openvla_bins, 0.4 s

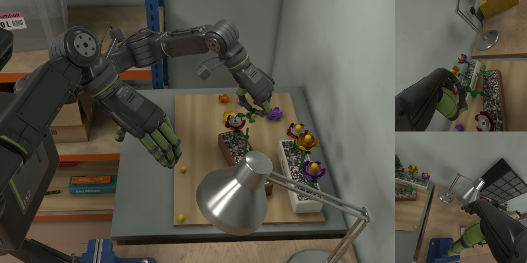R -94 25 833, 1 71 70, 93 26 -27, 96, tips 15 -12 123, 21 106 124, 4 106 125, -13 107 122, -28 104 102. L 148 -50 1159, 9 62 78, -79 -43 43, 3, tips 18 -33 107, 19 -58 108, 6 -44 68, -10 -42 60, -22 -41 54. Base. Camera 998, 0 -71 -70

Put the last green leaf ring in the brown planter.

128 128 128 128 128 128 255 128 128 128 128 128 128 128 128 128 128 128 128 128 128 128 129 135 135 121 122 133 0 128 128 128 128 128 128 128 128 128 128 128 128 128 128 128 128 128 128
